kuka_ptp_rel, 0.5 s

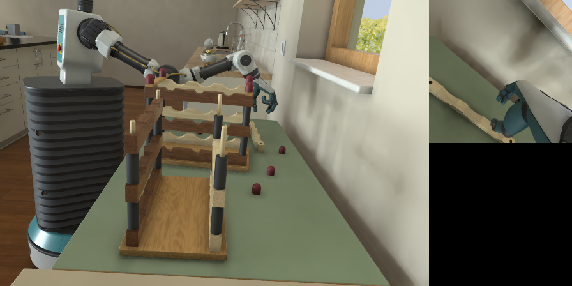R joints 58 35 58 19 -77 6, 619 -568 142, -2 1 -100, 90 -43 -2, 39, tips 15 20 124, 23 74 125, 7 74 125, -10 40 66, -21 39 59. Torso joints 248. Base. Camera -284 -1672 455, 50 81 -32, 86 -50 7

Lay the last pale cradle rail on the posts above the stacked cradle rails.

PTP_REL {A1 -7.07, A2 -3.10, A3 3.09, A4 -3.89, A5 4.83, A6 7.16}
